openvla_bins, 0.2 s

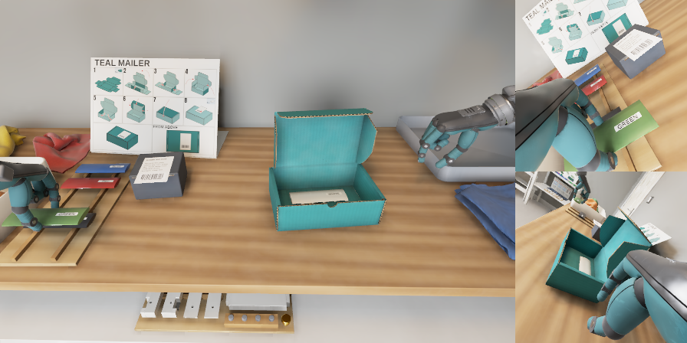R 388 -26 651, -24 78 57, -95 -30 2, 14, tips 15 27 124, 15 67 125, 7 43 74, -10 40 66. L -400 79 551, 1 83 55, 2 55 -83, 27, tips 15 -17 124, 15 -74 125, 6 -44 66, -10 -42 59. Base. Camera 471, -1 -83 -55

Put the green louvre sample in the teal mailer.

128 128 128 128 128 128 37 128 128 128 128 128 128 128 128 128 128 128 128 164 120 129 129 119 124 33 128 128 128 128 128 128 128 128 128 128 128 128 128 128 128
